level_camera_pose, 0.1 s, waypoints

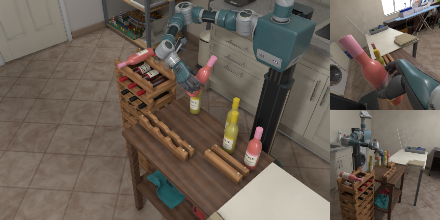R 153 874 1177, 75 65 9, 5 8 -100, 52, tips 18 11 127, 26 79 126, 3 78 125, -18 74 121, -30 92 108. Base. Camera 1146, -1 67 74, 100 1 0
R538719544575565509505508400052t500500500i500500500m500500500r500500500l500500500 B500500500

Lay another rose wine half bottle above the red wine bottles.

R534716543573568505497510401038t500537493i499488499m501490498r502487497l503500500 B499500500
